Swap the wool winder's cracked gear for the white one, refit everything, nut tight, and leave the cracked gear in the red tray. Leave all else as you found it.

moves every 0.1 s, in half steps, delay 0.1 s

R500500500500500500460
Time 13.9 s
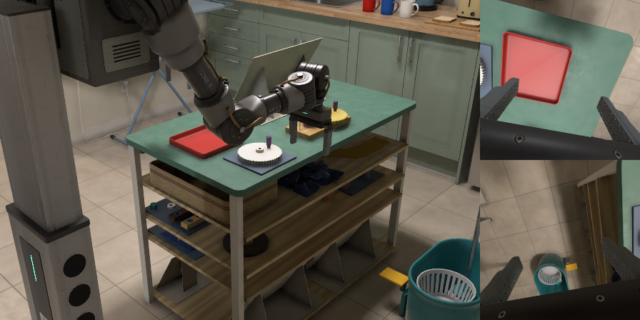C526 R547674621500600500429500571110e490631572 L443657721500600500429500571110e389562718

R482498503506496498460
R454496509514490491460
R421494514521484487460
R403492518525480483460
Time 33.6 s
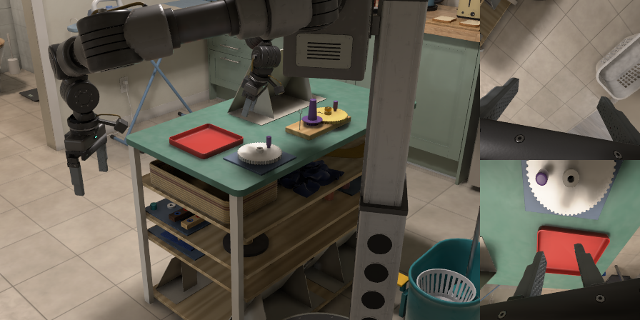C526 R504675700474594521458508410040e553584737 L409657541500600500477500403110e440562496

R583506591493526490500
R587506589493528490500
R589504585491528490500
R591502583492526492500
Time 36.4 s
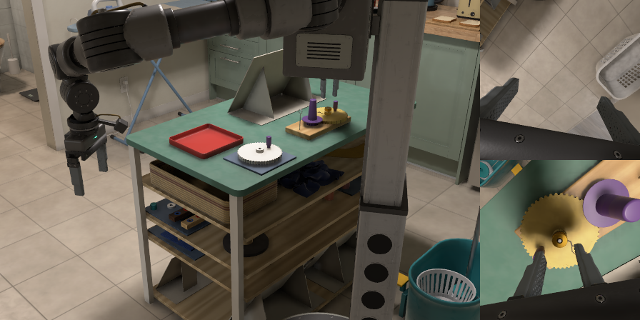C526 R582686763500600500407500464040e582557741 L409657541500600500477500403110e440562496

R500552498
R500544498
R500532498
R500516500
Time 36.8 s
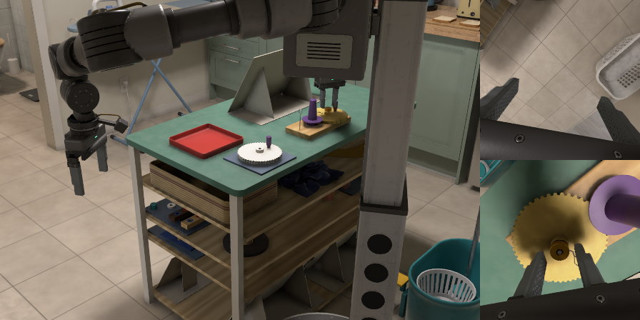C526 R582696763500600499407500464040e580567740 L409657541500600500477500403110e440562496

hold
R500502500
R500500500
hold
R500500500500500500460
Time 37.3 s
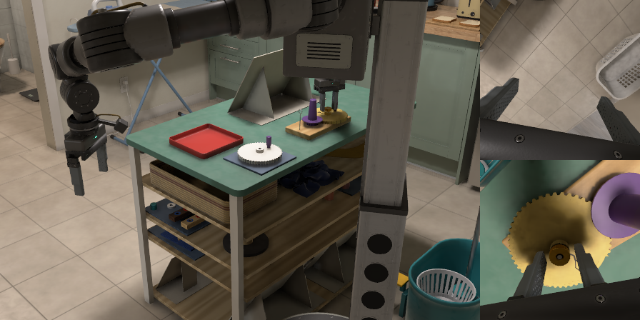C526 R582698763500600500407500464040e580569740 L409657541500600500477500403110e440562496

R500500500
hold
hold
hold
hold
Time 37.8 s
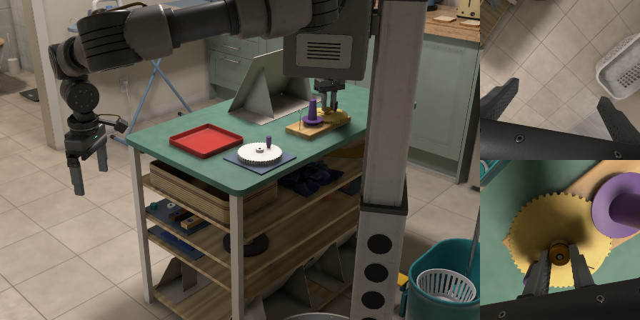C526 R582699763500600500407500464026e580569740 L409657541500600500477500403110e440562496

R500498500500476500500
R500498500500432500500
R500498500500396500500e490498503
R500498500500380500500
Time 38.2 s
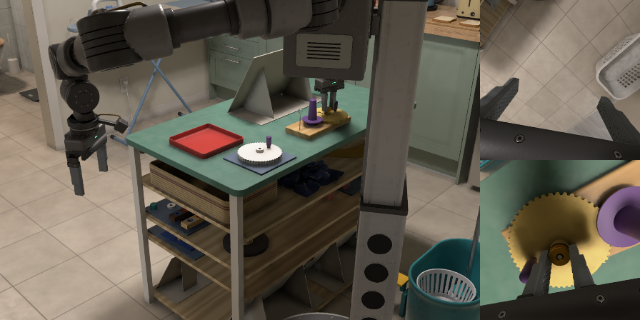C526 R582699763500600500419500441026e580569740 L409657541500600500477500403110e440562496

R500500500500378500500
R500500500500378500500
R500500500500378500500
R500500502500378500500
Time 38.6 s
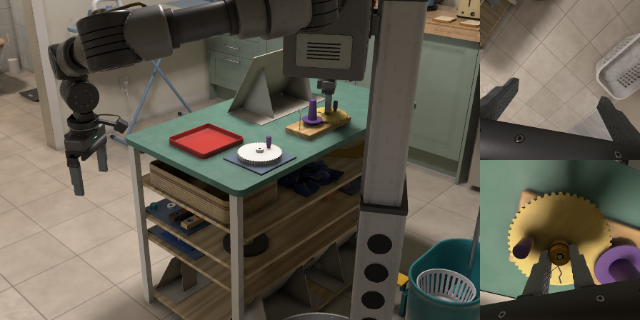C526 R582698763500600500486500401026e578569740 L409657541500600500477500403110e440562496

R500500502500378500500
R500500502500378500500
R500500502500378500500
R500500502500378500500
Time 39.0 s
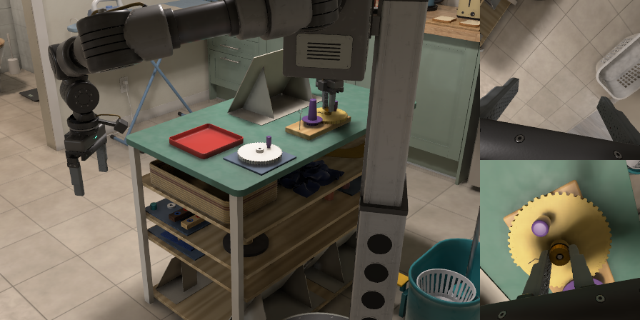C526 R582698763500600500561500421026e578569740 L409657541500600500477500403110e440562496

R500500502500378500500
R500500502500378500500
R500500502500376500500e488502503
R500500502500378500500
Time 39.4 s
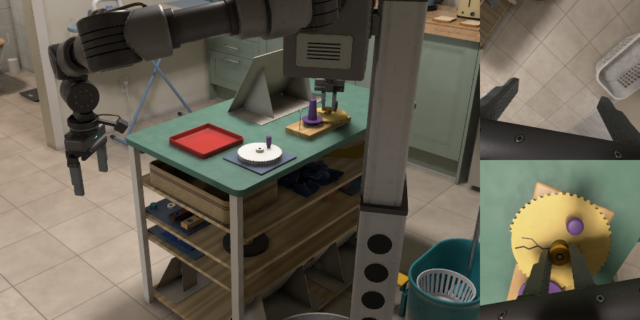C526 R582698762500600500599500488026e578569741 L409657541500600500477500403110e440562496

R500500502500378500500
R498500502500378500500
R498500502500376500500
R498500502500376500500
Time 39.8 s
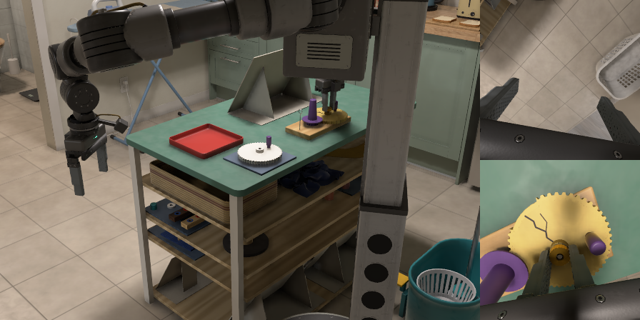C526 R582698763500600500577500563026e576569741 L409657541500600500477500403110e440563496

R498500502500378500500e502502500
R498500502500378500500
R498500502500378500500
R498500502500378500500
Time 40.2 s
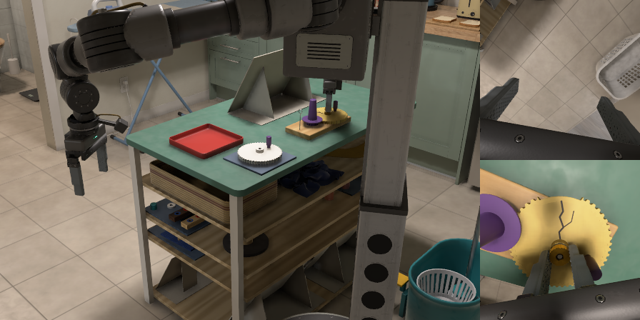C526 R582698763500600500509500600026e576569741 L409657541500600500477500403110e440562496

R498500502500376500500
R498500500500378500500
R498500500500402500500
R498500500500444500500
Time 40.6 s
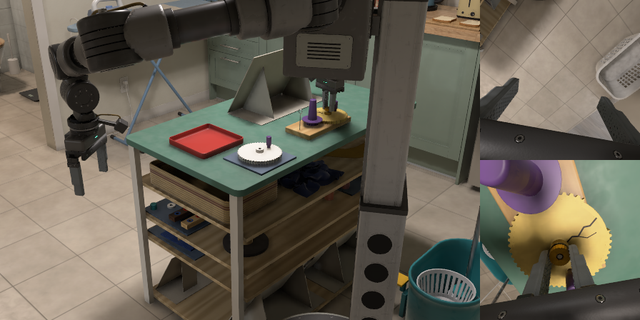C526 R582698763500600500435500576026e575569741 L409657541500600500477500403110e440563496

hold
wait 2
R498500500500500500514
hold
hold
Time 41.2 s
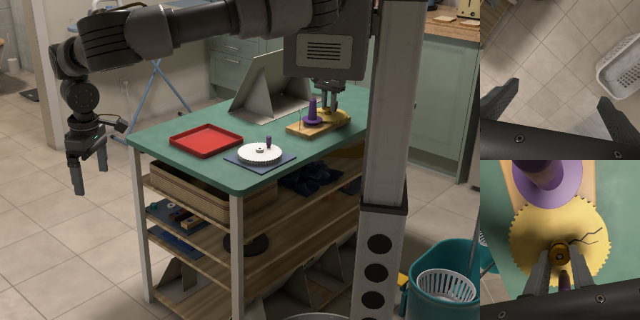C526 R582698763500600500424500565026e575569741 L410657541500600500477500403110e440562496

hold
hold
hold
R502500500500524500500
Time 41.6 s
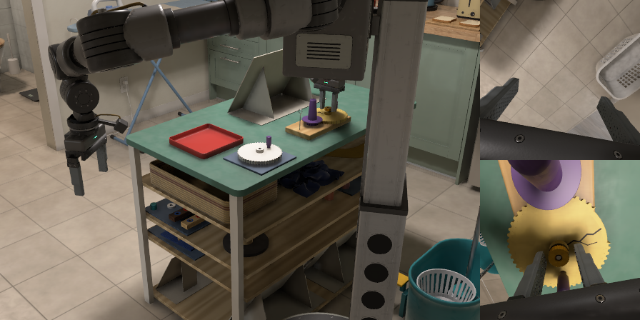C526 R581698763500600500424500565040e575569741 L409657541500600500477500403110e440562496

R502500500500568500500
R502500500500604500500
R500500500500620500500
R500500500500620500500
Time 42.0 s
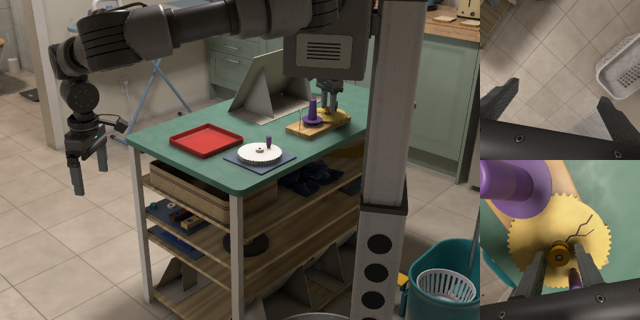C526 R582698763500600500461500592040e576569741 L409657541500600500477500403110e440562496

R500500500500622500500
R500500500500622500500
R500500500500622500500
R500498500500622500500
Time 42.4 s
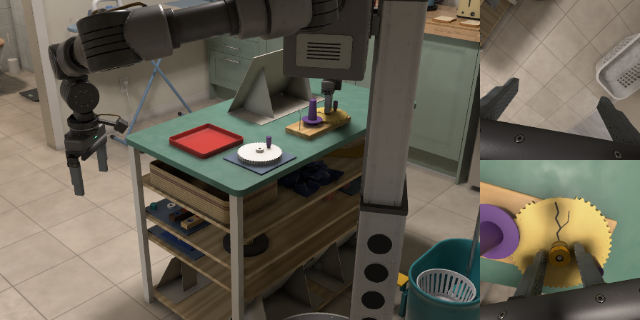C526 R582699763500600500538500593040e577569741 L409657541500600500477500403110e440562496

R500498500500624500500
R500500500500622500500
R500500498500622500500
R500500498500622500500
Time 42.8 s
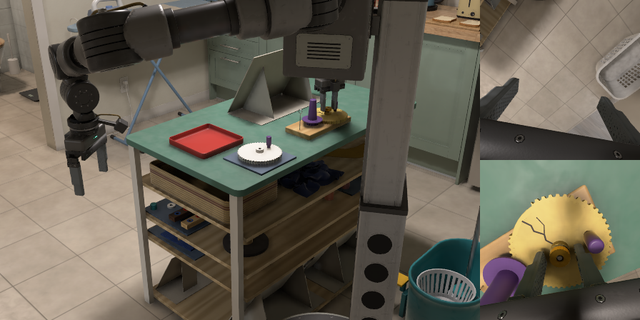C526 R582698763500600500593500537040e578569740 L409657541500600500477500403110e440562496

R500500500500622500500
R500500500500622500500
R500500500500622500500
R500500498500622500500
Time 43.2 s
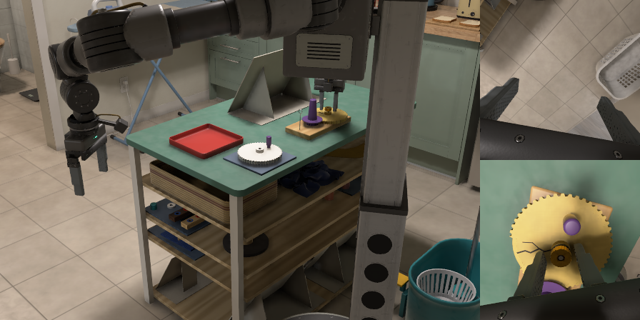C526 R582698763500600500591500459040e579569740 L409657541500600500477500403110e440562496

R500500500500622500500
R500500500500622500500
R500500500500622500500
R500500498500622500500
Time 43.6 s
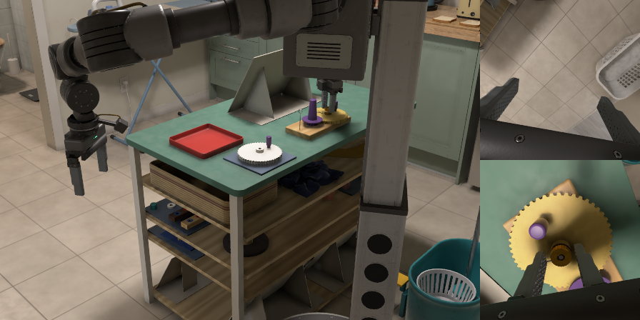C526 R582699763500600500534500406040e580569740 L409657541500600500477500403110e440562496

R500498500500622500500
R502498500500622500500
R500500500500622500500
R500500498500622502500
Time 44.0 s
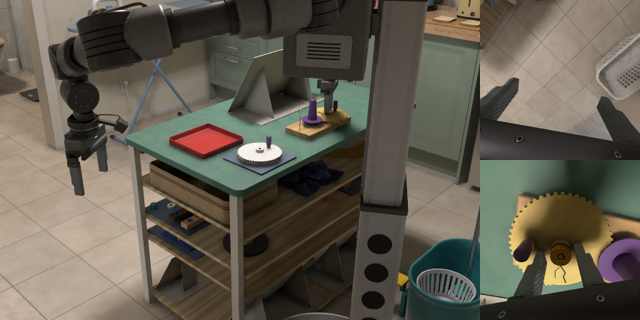C526 R582698763500600500457501410040e581569740 L409657541500600500477500403110e440562496

R500500500500622502500
R500500500500598500500
R500500500500556500500
hold
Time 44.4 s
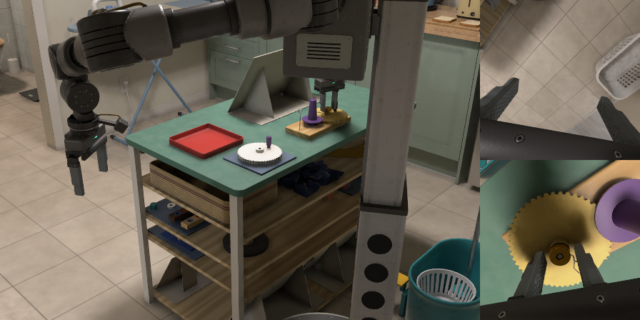C526 R582698763500600500408500460040e581569740 L409657541500600500477500403110e440562496

hold
hold
R500500500500500500460
hold
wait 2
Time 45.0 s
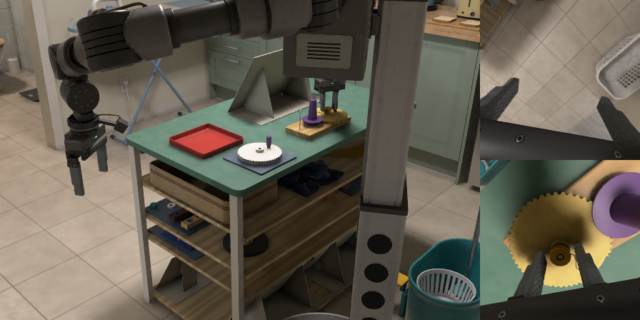C526 R582699763500600500407500463034e581569740 L409657541500600500477500403110e440562496

hold
hold
R500500500500476500500
R500500500500434500500
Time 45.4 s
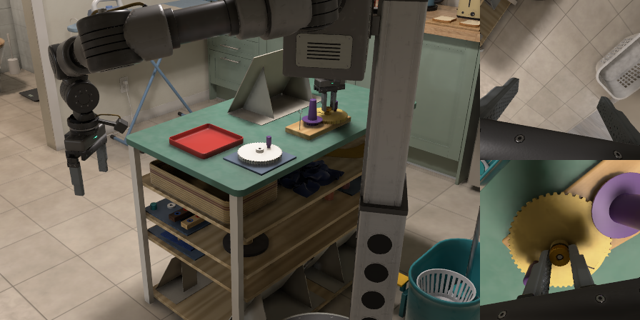C526 R582699763500600500407500463025e581569740 L409657541500600500477500403110e440562496

R500500500500398500500
R500500500500382500500
R500500500500378500500
R500500500500376500500
